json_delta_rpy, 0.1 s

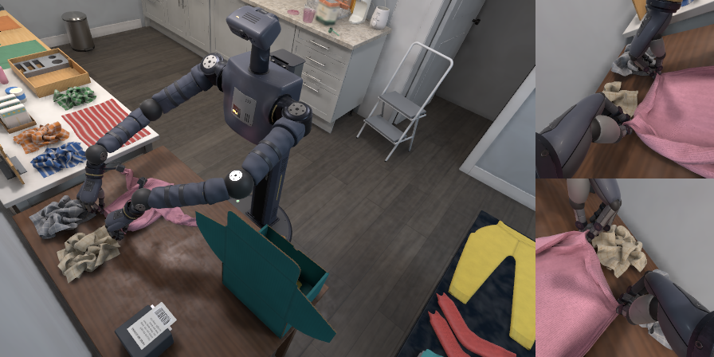R 689 -177 19, -3 5 -100, 85 52 0, 0, tips 16 39 125, 22 51 126, 4 47 125, -13 47 121, -28 49 109. L 679 -13 51, -3 -4 -100, -79 62 0, 0, tips 15 -42 125, 22 -54 127, 3 -49 124, -12 -47 122, -27 -49 109. Base. Camera 877 757 1057, -56 -43 -71, -69 72 11

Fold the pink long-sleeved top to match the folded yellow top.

{"left": {"position": {"x": 0.2, "y": -6.3, "z": -1.6}, "rotation": {"roll": 0.1, "pitch": 0.0, "yaw": -2.0}}}
